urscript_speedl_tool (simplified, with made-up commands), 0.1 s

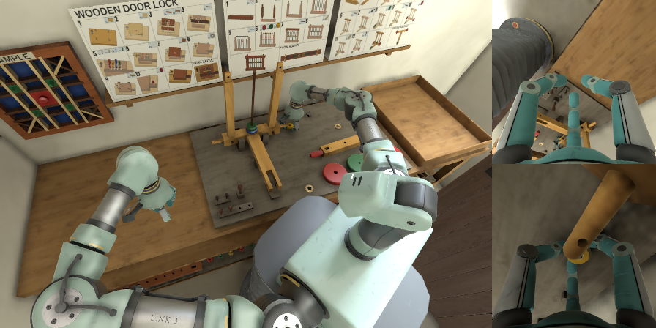R 245 945 875, 0 100 0, -31 0 95, 33, tips 0 -18 144, 26 11 146, -25 10 146. L -239 706 311, 0 100 0, -100 0 2, 27, tips 0 22 146, 19 -11 146, -19 -11 146. Base. Camera 1780, 1 83 56, 100 -2 0

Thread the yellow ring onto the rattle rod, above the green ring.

right: speedl(in_tool([-0.007, -0.007, -0.069, 0.00, 0.00, 0.00]), a=5)
right: rq_move(223)
right: set_thumb([0.000, 0.000, 0.000])
right: set_index([0.000, 0.000, 0.000])
right: set_middle([0.000, 0.000, 0.000])
left: speedl(in_tool([0.000, 0.000, 0.000, 0.00, 0.00, 0.00]), a=5)
left: rq_move(206)
left: set_thumb([0.000, 0.000, 0.000])
left: set_index([0.000, 0.000, 0.000])
left: set_middle([0.000, 0.000, 0.000])
set_base([0.000, 0.000, 0.00])
